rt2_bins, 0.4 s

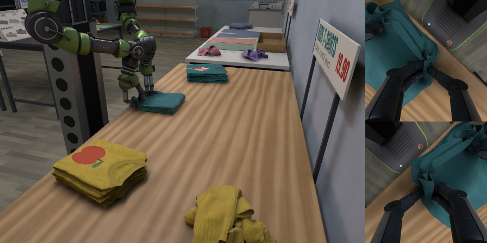R 213 -58 26, 17 22 -96, 56 78 27, 4, tips 0 -10 145, 12 11 146, -12 11 146. L 211 81 26, 15 -22 -96, -55 79 -27, 2, tips 0 11 145, 12 -9 146, -12 -9 146. Base. Camera 727 -1086 504, -25 86 -45, 96 28 0

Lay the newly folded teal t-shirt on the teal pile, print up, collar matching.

0 133 128 153 155 111 111 255 128 128 128 128 128 128 128 128 128 134 128 153 101 112 146 255 128 128 128 128 128 128 128 128 128 128 128 128
